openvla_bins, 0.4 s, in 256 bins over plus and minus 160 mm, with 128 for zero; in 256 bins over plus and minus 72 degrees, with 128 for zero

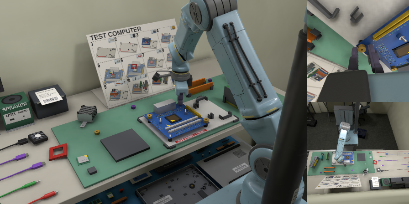R 102 -13 1161, 2 87 50, 2 50 -87, 22. Base. Camera 625, -2 -86 -50

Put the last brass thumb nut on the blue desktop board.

129 126 127 128 128 128 78 128 128 128
